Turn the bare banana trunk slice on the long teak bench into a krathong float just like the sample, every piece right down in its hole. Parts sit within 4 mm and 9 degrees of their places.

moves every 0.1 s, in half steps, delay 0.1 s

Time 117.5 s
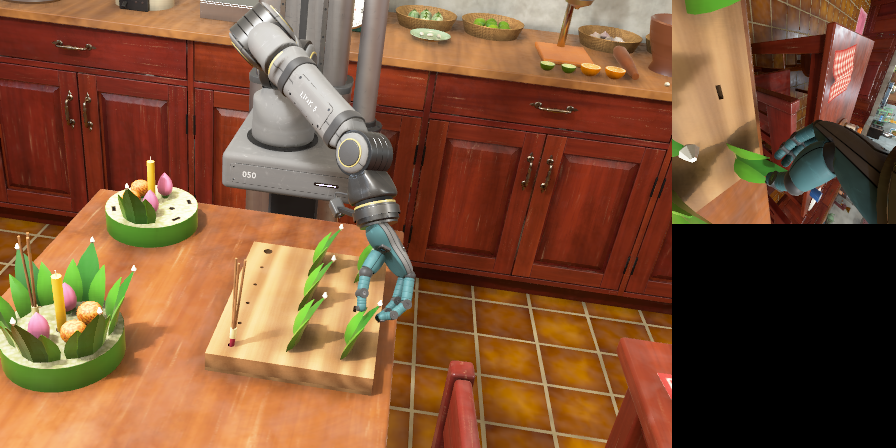C531 R522654446463564433591540488018t512524605i518554605m503555605e475590541

hold
R494506498
hold
Rt500504500i500497500m500497500
Rt500507500i500495500m500495500
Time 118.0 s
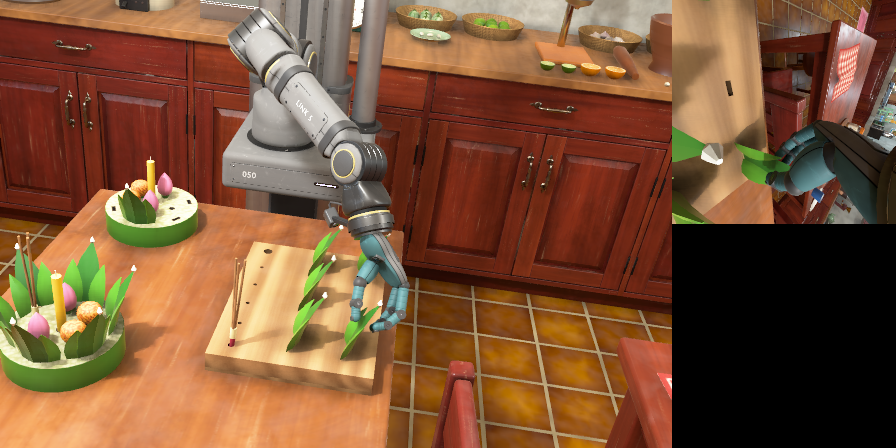C531 R521657445463564433591540488016t512525605i518554605m503554605e475592541

Ri500495500m500495500
Rt500506500i500494500m500495500
Rt500506500i500494500m500495500
Rt500506500i500494500m500495500
R500498500t500502500i500496500m500494500
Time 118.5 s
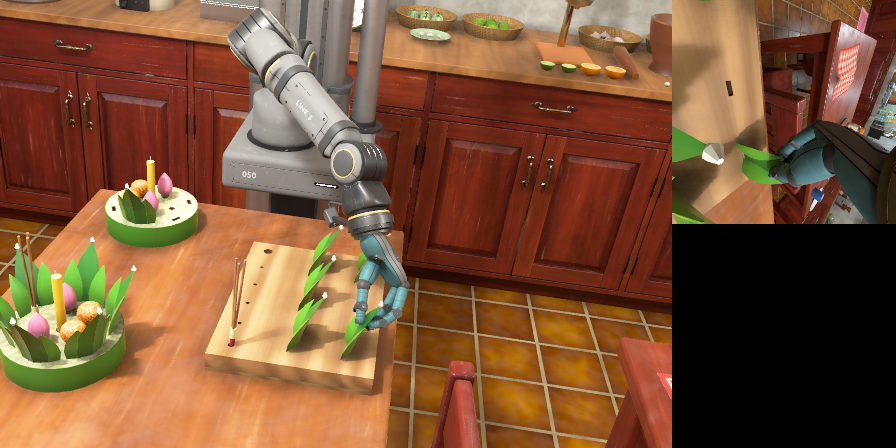C531 R521657445463564433591540488002t512532606i518546606m503547606e475592541

R500492500t501505498i500497499m500499499
R498484499
R498474499
R498466499
R500462500
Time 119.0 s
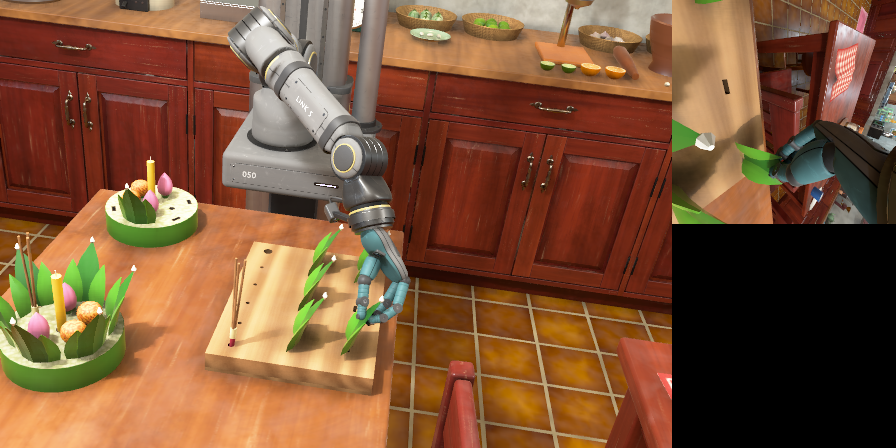C531 R521654445463564433591540488001t513533605i518546606m503547605e475591541

R498462501
R498474501
R498484499
hold
R500498500
